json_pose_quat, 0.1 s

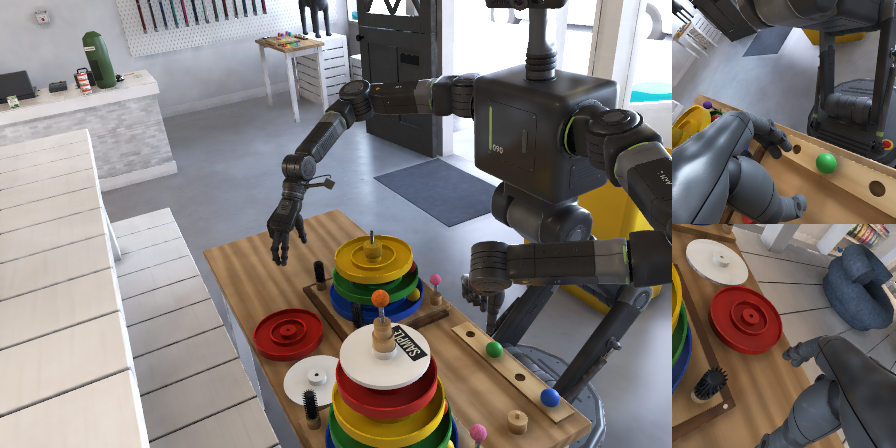R 560 -272 133, 0 0 -100, 81 59 0, 96, tips 15 -11 123, 24 105 125, 6 105 126, -10 40 66, -21 39 60. L 315 225 142, 0 -1 -100, 57 82 -1, 49, tips 15 -14 125, 24 -79 126, 6 -79 125, -10 -40 66, -22 -39 60. Base. Camera 890 879 845, -33 -81 -48, -90 42 -10
{"right": {"position": [0.560, -0.272, 0.133], "rotation": [0.001, 0.451, 0.892, 0.000], "gripper": 0.096, "thumb": [0.015, -0.011, 0.123], "index": [0.024, 0.105, 0.125], "middle": [0.006, 0.105, 0.126], "ring": [-0.010, 0.040, 0.066], "little": [-0.021, 0.039, 0.060]}, "left": {"position": [0.315, 0.225, 0.142], "rotation": [0.003, 0.296, 0.955, -0.004], "gripper": 0.049, "thumb": [0.015, -0.014, 0.125], "index": [0.024, -0.079, 0.126], "middle": [0.006, -0.079, 0.125], "ring": [-0.010, -0.040, 0.066], "little": [-0.022, -0.039, 0.060]}, "base": [0.000, 0.000, 0.000]}

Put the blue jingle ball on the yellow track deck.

{"right": {"position": [0.560, -0.272, 0.132], "index": [0.024, 0.104, 0.124], "ring": [-0.010, 0.040, 0.065], "little": [-0.021, 0.039, 0.059]}, "left": {"position": [0.300, 0.283, 0.114], "rotation": [0.001, 0.321, 0.947, -0.002], "gripper": 0.050, "little": [-0.021, -0.039, 0.060]}}
